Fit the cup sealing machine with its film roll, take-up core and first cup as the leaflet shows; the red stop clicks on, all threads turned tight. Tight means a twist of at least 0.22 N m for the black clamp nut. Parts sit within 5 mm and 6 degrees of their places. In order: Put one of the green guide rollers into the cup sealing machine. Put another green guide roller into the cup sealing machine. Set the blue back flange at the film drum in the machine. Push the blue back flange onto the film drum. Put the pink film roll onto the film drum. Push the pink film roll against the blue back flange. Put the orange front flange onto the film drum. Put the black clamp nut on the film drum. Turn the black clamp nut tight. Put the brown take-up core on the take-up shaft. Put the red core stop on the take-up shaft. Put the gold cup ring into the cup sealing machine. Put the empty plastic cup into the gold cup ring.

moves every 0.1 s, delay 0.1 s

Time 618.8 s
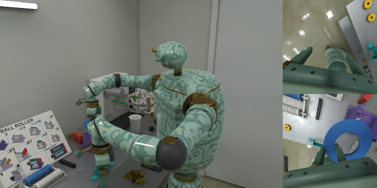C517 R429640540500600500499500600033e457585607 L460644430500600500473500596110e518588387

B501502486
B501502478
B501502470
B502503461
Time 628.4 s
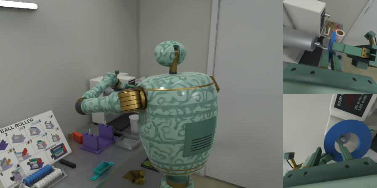C517 R470609636413500549524587543056e588627612 L468610631538558572588500453009e420603529

R502499498
R505499497
R511499493 L500499500
R520500488 L498499502
R527502486499500498500 L493499504
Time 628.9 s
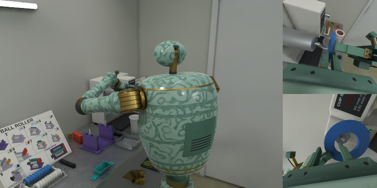C517 R472609634413500549524587544056e590628612 L468610631538558572588500453009e420602529

R530505487498500496500 L488499507
R529507491496500492500 L483499510501501500500
R525511496493500488500 L481498511
R522514501491500485500 L480498512
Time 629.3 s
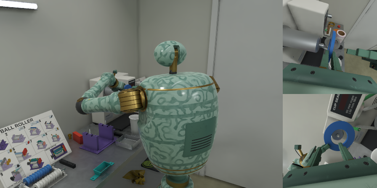C517 R484611629413507549530586541056e601627612 L463610634539558572588500452009e420602530

R521516503491500484500 L480499512
R521516503491500484500 L479499512
R521515503490500484500 L477499513
R521515503490500483500 L473499514
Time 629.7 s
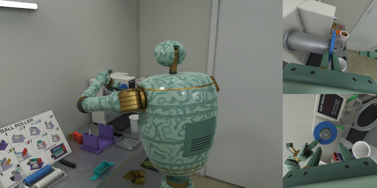C517 R494617630418532547549582530056e608617616 L454610640539558571587500451009e422601533

R521515503490500483500 L470499516
R522515503491500483500 L468499518
R522515502491500483500 L468499518
R522515502490500483500 L470498517
